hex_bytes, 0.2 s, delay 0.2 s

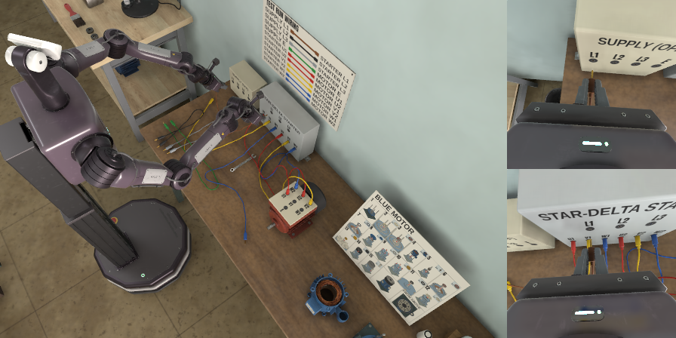R 32 1359 1017, 48 81 35, 60 0 -80, 11. L -149 1436 1265, 50 79 36, 59 0 -81, 11. Base. Camera 1520, 0 87 49, 100 0 0

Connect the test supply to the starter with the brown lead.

84E803842800800800FEE856804852800800800FEE800800800
